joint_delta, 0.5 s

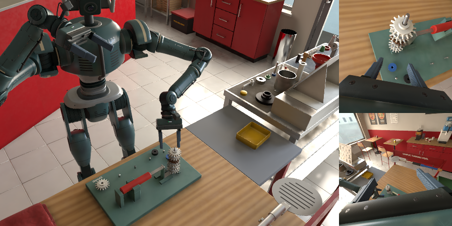R joints 90 40 -35 120 -104 82 26, 438 -87 587, 69 62 -37, 70 -70 14, 110. L joints 67 57 -96 120 -144 53 60, 460 174 99, 53 -21 -82, -36 -93 1, 66. Torso joints 452. Base. Camera 1228 -327 977, -67 43 -61, 50 86 5

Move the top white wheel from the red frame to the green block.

R502499500499501501500500 L610439535406688504358501 T499
